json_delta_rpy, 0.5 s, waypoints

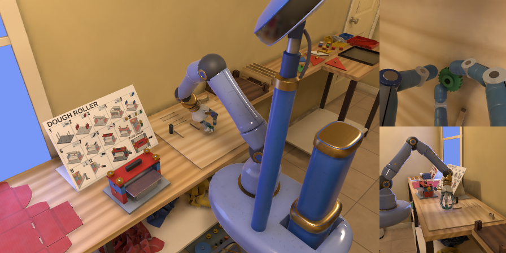R 458 -134 47, -20 -53 -82, 30 76 -57, 24, tips 0 -16 143, 20 7 145, -21 8 145. Base. Camera -398 739 909, 62 -53 -58, -65 -76 -1

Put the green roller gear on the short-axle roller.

{"arm": {"position": {"x": -0.1, "y": 0.1, "z": 15.8}, "rotation": {"roll": 0.0, "pitch": 0.1, "yaw": 0.0}, "grip": 0.07, "thumb": {"thumb_x": 0.0, "thumb_y": 0.1, "thumb_z": 0.0}, "index": {"index_x": -9.8, "index_y": -1.1, "index_z": -3.4}, "middle": {"middle_x": 9.8, "middle_y": -2.4, "middle_z": -3.2}}}
